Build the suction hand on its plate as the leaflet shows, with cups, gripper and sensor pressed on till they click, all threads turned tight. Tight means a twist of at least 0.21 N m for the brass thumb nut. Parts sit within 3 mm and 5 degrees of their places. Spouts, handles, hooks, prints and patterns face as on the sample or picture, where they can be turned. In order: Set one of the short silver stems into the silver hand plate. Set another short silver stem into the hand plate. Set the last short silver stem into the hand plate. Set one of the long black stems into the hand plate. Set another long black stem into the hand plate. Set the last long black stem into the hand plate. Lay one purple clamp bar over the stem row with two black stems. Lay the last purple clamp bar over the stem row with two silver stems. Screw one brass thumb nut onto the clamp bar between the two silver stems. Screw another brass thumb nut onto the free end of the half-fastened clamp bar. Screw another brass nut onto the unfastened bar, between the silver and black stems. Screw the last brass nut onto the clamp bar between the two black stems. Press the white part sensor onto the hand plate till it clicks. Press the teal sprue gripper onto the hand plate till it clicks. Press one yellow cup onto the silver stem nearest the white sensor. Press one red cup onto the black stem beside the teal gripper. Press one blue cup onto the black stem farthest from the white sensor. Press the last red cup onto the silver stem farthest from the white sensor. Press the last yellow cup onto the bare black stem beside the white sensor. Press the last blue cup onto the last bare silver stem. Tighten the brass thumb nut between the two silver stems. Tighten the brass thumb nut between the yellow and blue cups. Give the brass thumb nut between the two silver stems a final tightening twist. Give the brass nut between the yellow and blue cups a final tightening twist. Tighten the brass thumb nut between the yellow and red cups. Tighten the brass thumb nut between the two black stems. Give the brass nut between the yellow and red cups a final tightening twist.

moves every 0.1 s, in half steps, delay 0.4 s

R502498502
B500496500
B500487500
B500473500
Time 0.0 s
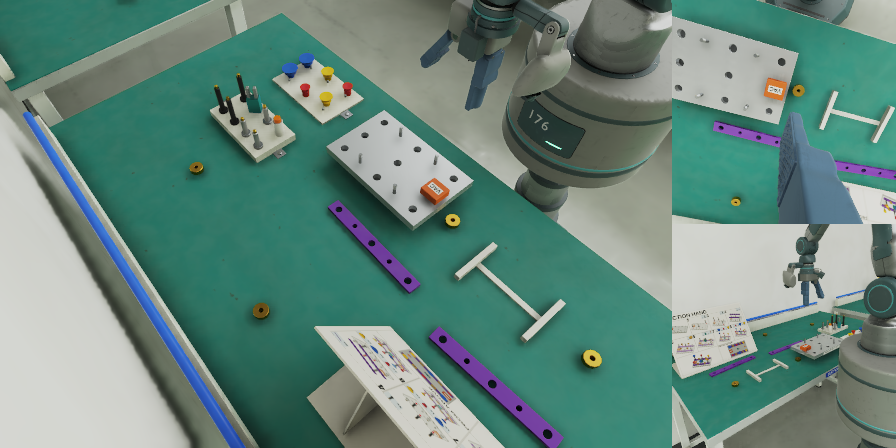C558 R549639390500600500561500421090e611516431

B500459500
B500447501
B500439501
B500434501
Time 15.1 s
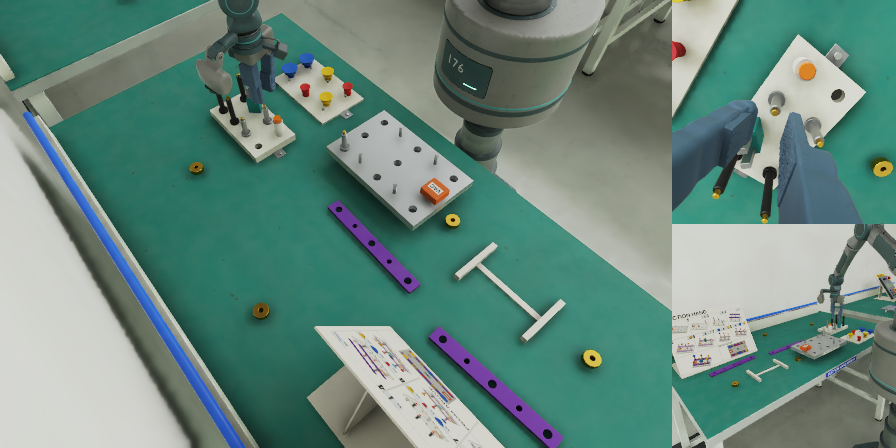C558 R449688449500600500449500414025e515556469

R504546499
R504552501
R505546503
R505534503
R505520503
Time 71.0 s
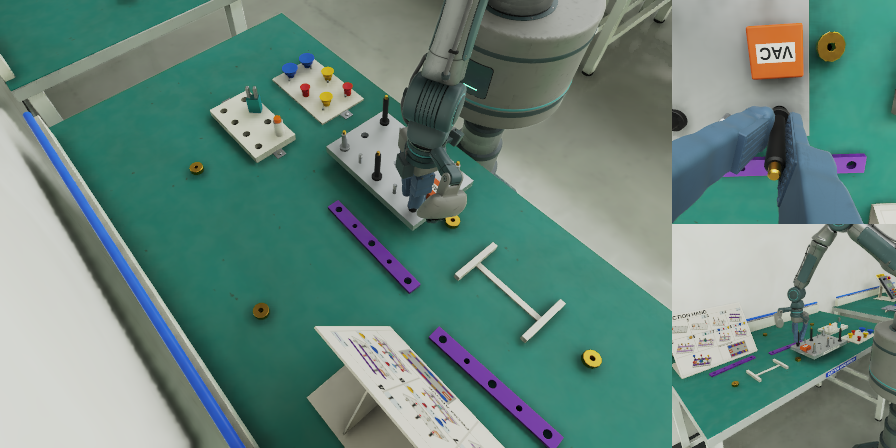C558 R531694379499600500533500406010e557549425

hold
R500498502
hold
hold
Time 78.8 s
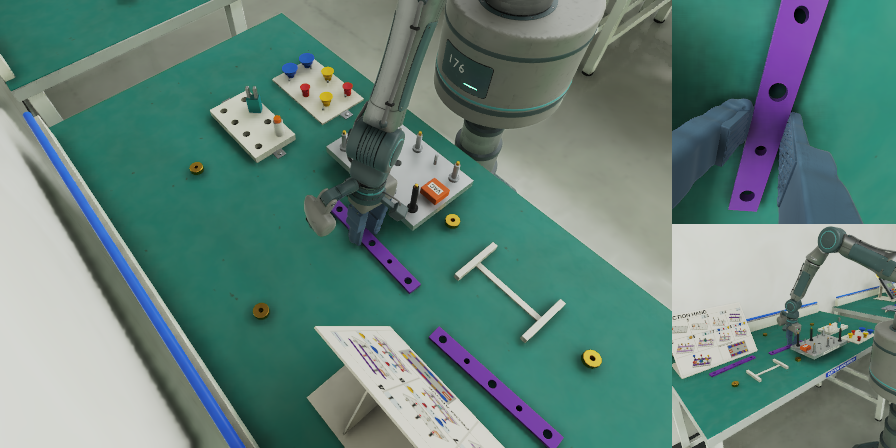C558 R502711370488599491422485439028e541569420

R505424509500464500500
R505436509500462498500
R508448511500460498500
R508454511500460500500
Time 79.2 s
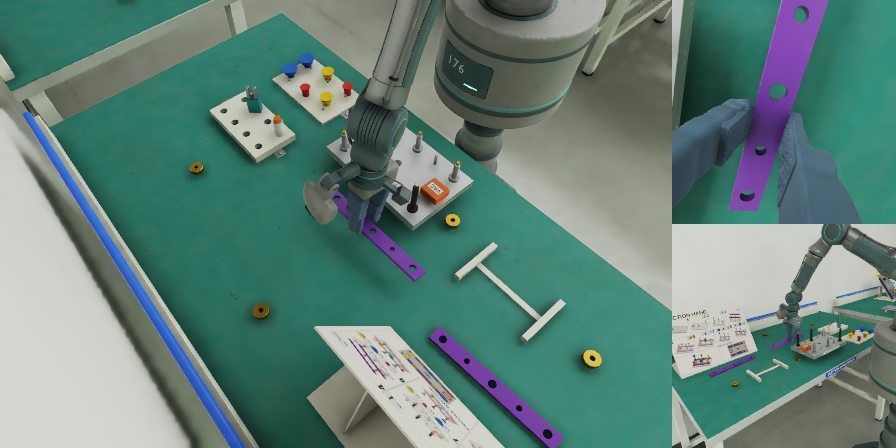C558 R502699370488599489427484433028e544559424

R508460511500460500500
R508462511500460500500
R508466513500460500500
R510468515500458500500
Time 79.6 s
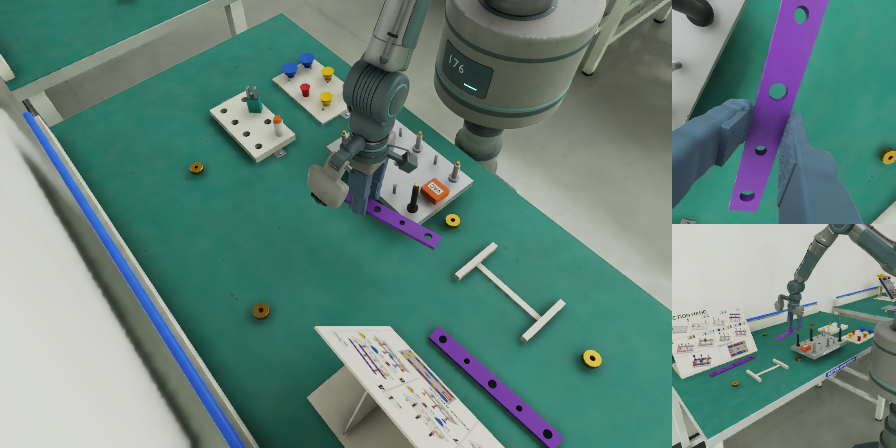C558 R503686372491599486447484417028e547550431

R510470515500458500500
R510472515502460500500
R510476515500460498500
R511478517500460498500
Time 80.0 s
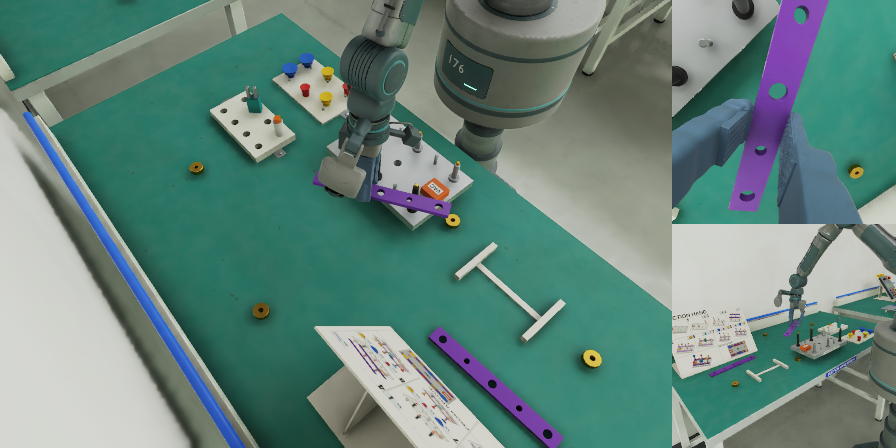C558 R505679374495599485473484405028e549545435

R511482519500460500500
R511482519500460500500
R513484516500460500500
R511486517502460500500
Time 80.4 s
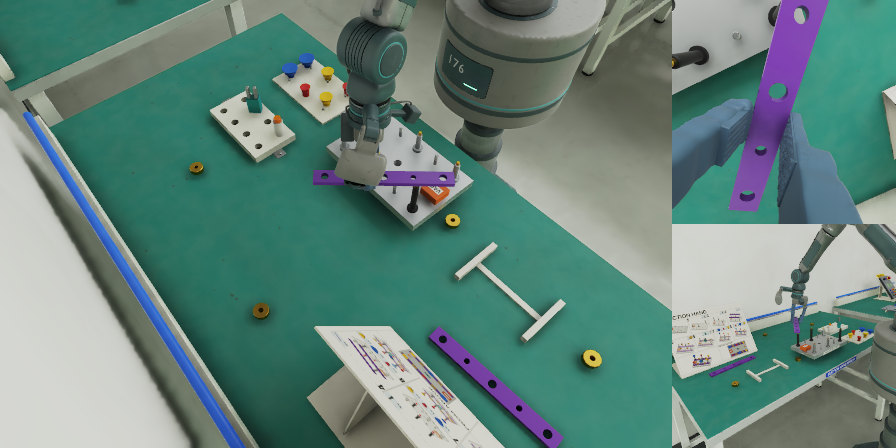C558 R507674376500599484501484401028e550542438

R513490518502460500500
R511490517500460500500
R513492518500460498500
R511492519500460498500
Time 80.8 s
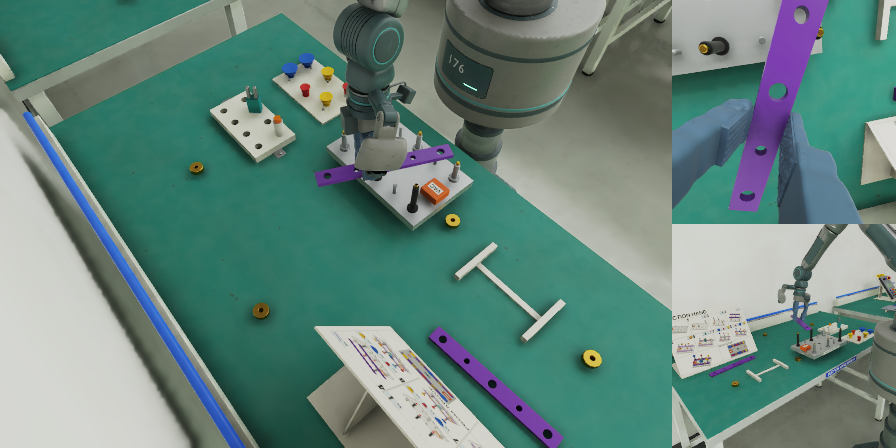C558 R509671379504599484529484406028e550539441

R511494519502460500500
R513496518502460500500
R513498518500460500500
R513500518500460500500
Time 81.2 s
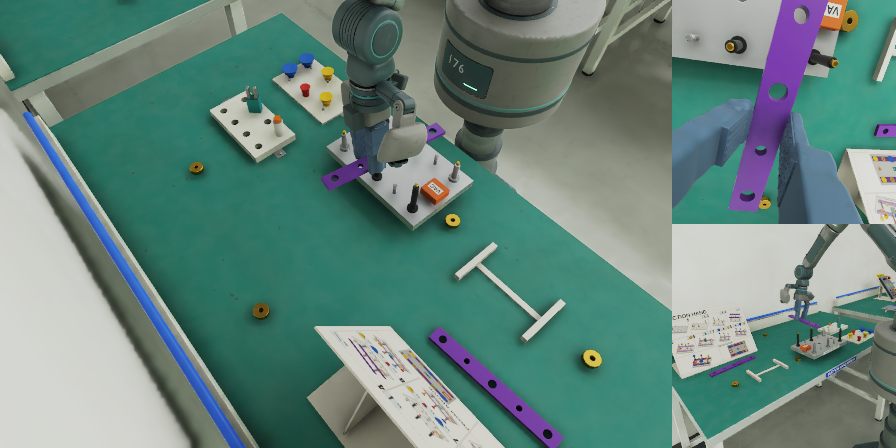C558 R511669382509599486554484417028e550538442

R511500519500460500500
R513500518500460500500
R511502519500460500500
R511502519502460500500
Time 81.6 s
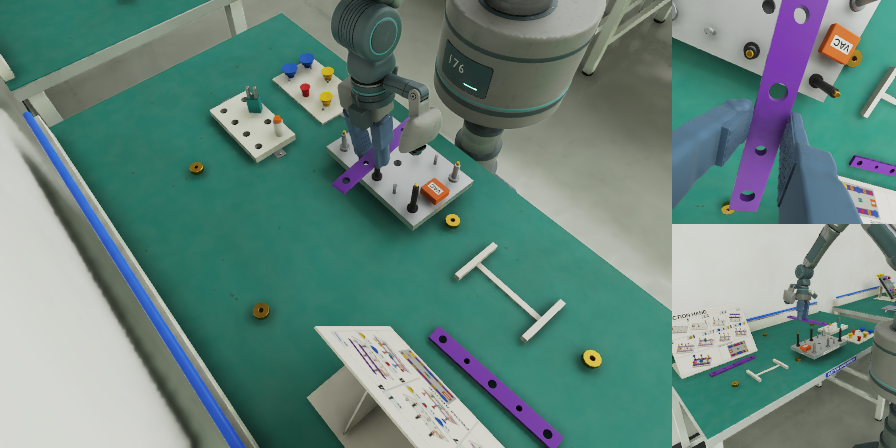C558 R513669385512599490575484436028e550538443

R511504517502458500500
R511504517500460500500
R511504517500460500500
R509504517500460500500
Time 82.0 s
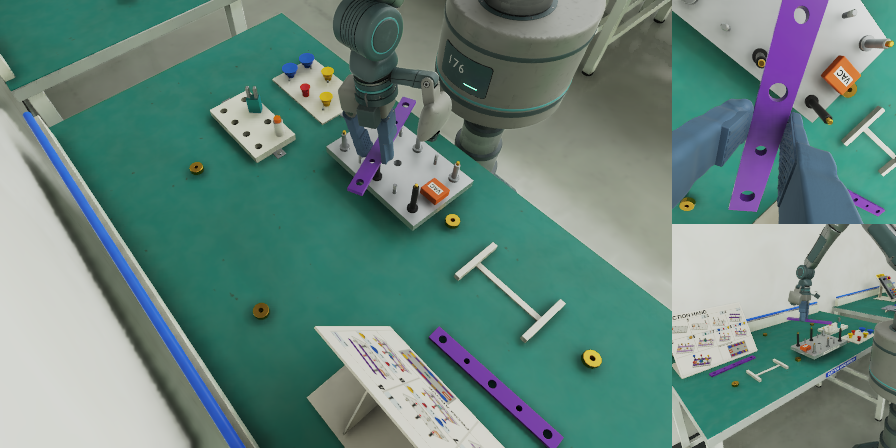C558 R516670389515599493590484460028e551537443

R508506515500460500500
R508506515500460500500
R508506515502460502500
R508504513502460502500
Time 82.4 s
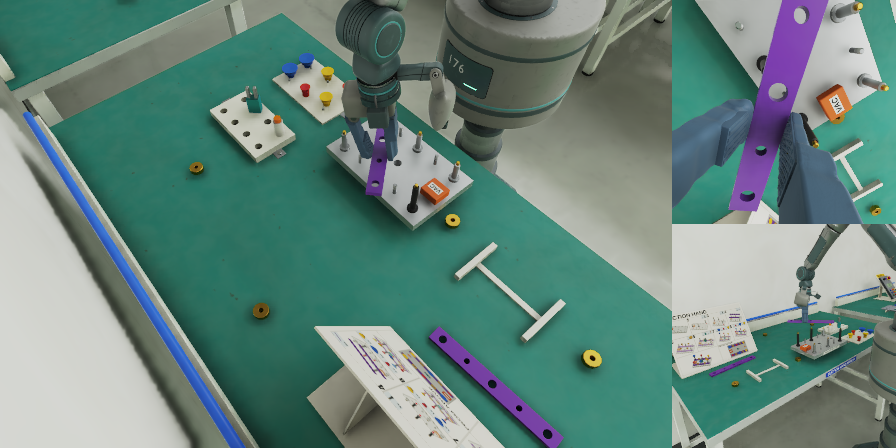C558 R518671392516599498598484487028e551538443

R508506513500460500500
R506506511500460500500
R506506511500460500500
R506506511500460500500
